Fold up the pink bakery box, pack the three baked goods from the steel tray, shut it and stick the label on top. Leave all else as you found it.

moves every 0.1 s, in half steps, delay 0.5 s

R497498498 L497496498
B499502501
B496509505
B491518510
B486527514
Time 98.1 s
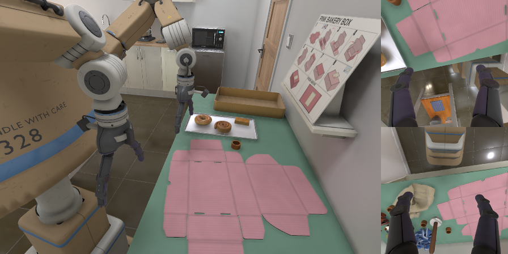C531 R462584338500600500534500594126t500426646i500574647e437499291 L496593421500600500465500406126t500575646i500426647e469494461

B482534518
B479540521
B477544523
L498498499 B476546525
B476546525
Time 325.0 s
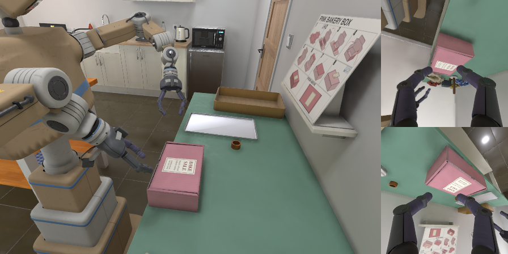C531 R469593360555579528454500589050t500467646i500533647e417541290 L482593438507580441597508522050t500533646i500467647e441519520

hold
hold
hold
hold
hold
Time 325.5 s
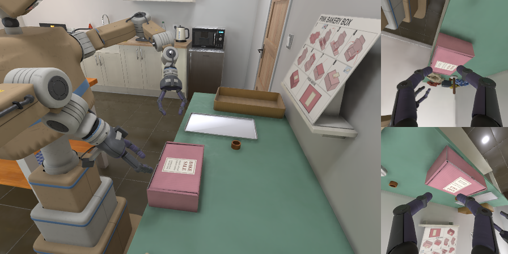C531 R469593360555579528454500589050t500467646i500533647e417541290 L482593438507580441597508522050t500533646i500467647e441519520

hold
hold
hold
hold
hold
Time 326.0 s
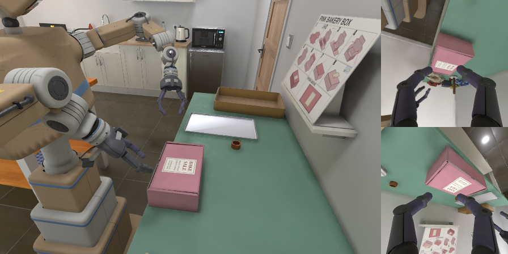C531 R469593360555579528454500589050t500467646i500533647e417541290 L482593438507580441597508522050t500533646i500467647e441519520

done
